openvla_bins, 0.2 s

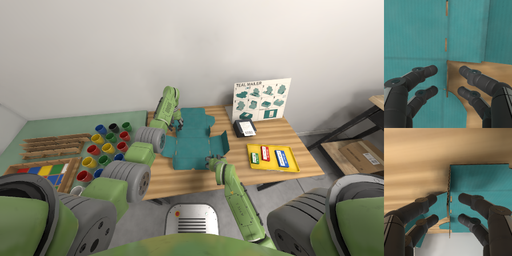R 130 191 747, 0 5 100, -100 1 0, 31, tips 18 -24 147, 18 24 147, -18 24 147, -18 -24 147. L -114 -2 871, 0 72 70, -100 1 -1, 32, tips 19 24 147, 18 -24 147, -18 -24 147, -18 24 147. Base. Head 0 54. Camera 798, 0 -58 -81

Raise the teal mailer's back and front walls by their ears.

127 132 134 128 128 128 64 128 128 128 128 128 128 128 128 128 128 128 128 128 133 134 128 128 128 65 128 128 128 128 128 128 128 128 128 128 128 128 128 128 128 128 128
